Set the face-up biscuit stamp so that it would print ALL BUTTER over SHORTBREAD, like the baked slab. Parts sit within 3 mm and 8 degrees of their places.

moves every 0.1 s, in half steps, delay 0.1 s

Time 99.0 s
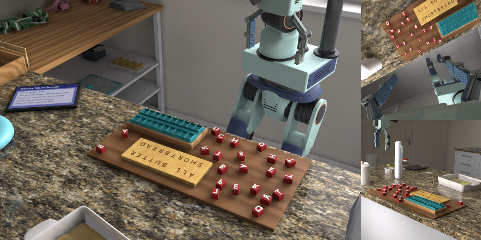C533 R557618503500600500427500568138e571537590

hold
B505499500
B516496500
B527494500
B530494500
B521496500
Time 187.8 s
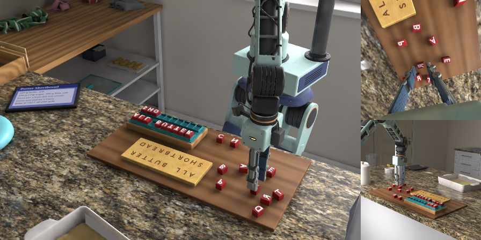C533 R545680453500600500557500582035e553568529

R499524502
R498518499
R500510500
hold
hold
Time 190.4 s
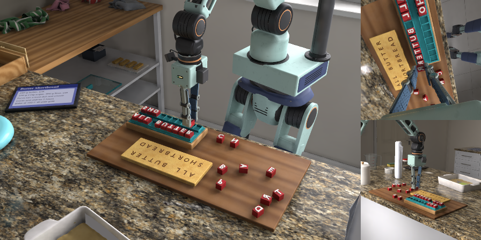C533 R500668509500600499553501585023e542546566

R422512594
R436520579502498501500e471504527
R453522560
R475518531
R489514512
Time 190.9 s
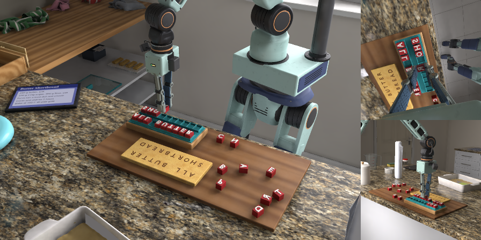C533 R481671532500600500551500586023e535546574

R497508503
hold
R500500500
hold
R500502500
R498510499500498500500
R497520500
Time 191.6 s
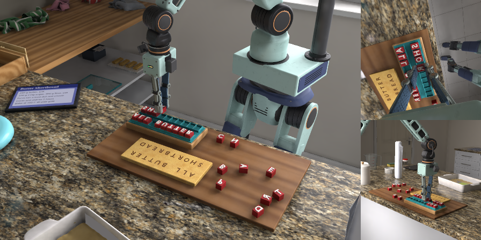C533 R480673534500600500551500586023e533547574

R497524500
R500520500
R502516501
R500514500
hold
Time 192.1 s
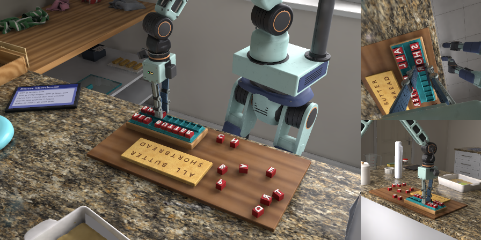C533 R479679534500600500550500587023e531549572

R500504500
hold
hold
R500500500
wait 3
R500500500500500500511
hold
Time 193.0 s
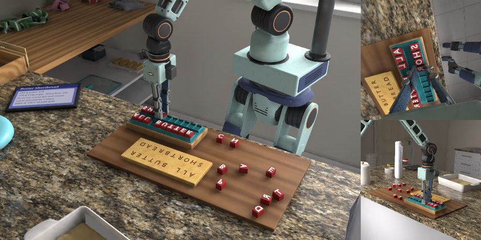C533 R479679534500600500550500587023e530549572

hold
hold
R500492500
R500472500
R504456495500498500500
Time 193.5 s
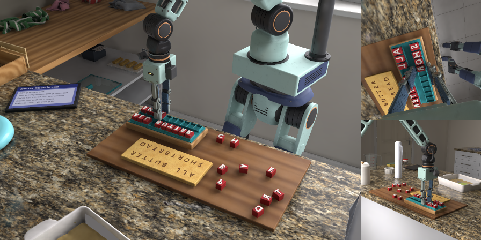C533 R479679534500600500550500587034e531549572

R512448486500494500500
R526456470500490500500
R548476449500482500500
R566494428500472500500
R579500413501466498500
